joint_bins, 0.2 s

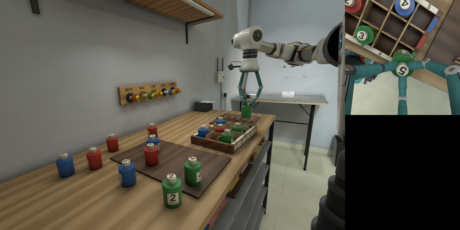R joints 97 67 -77 127 -82 101 -29, 371 -231 154, 1 -1 -100, 0 -100 1, 17, tips 0 -15 199, 13 8 199, -12 7 199. Torso joints 277. Base. Camera 104 604 303, 65 -72 -23, -75 -66 -5

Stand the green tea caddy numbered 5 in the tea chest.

118 129 123 131 116 120 128 2 128 128 128 128 128 128 128 128 128 128 128 128 128
